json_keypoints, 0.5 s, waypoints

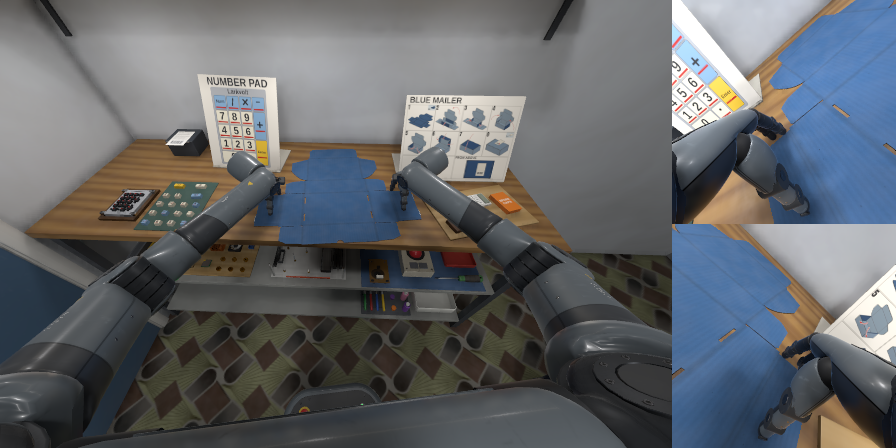R 709 -299 877, -8 0 -100, 100 0 -8, 66, tips 17 -8 123, 29 103 124, 6 44 75, -13 40 67. L 729 157 881, -8 2 -100, -99 8 8, 96, tips 17 8 123, 29 -102 124, 6 -107 125, -13 -40 66. Base. Head -6 49. Camera 126 -9 1433, 65 -6 -76, -10 -100 0
{"right": {"points": [718.2, -298.9, 996.8, 666.1, -298.8, 880.5, 751.6, -299.0, 873.8], "thumb": [17.0, -8.4, 123.3], "index": [28.8, 103.4, 124.1], "middle": [5.6, 44.3, 74.7], "ring": [-13.1, 40.4, 67.2]}, "left": {"points": [738.2, 154.4, 1000.2, 670.9, 161.6, 885.3, 786.1, 151.9, 875.8], "thumb": [16.9, 8.2, 123.3], "index": [28.7, -102.2, 124.4], "middle": [5.6, -107.2, 124.5], "ring": [-13.1, -40.3, 66.5]}, "base": [0.0, 0.0, 0.000], "head": [-0.100, 0.862]}

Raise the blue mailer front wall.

{"right": {"points": [640.8, -291.9, 996.6, 587.6, -290.9, 881.2, 670.9, -290.9, 873.2], "thumb": [16.9, -8.5, 123.2], "index": [27.8, 96.7, 125.9], "middle": [5.6, 43.9, 75.5], "ring": [-12.9, 40.2, 66.6]}, "left": {"points": [670.9, 171.1, 1000.0, 605.3, 183.1, 885.8, 714.5, 164.3, 875.3], "thumb": [17.0, 8.3, 123.6], "index": [28.7, -101.5, 124.6], "middle": [5.6, -98.2, 125.7], "ring": [-12.9, -40.3, 66.6]}, "head": [-0.102, 0.862]}
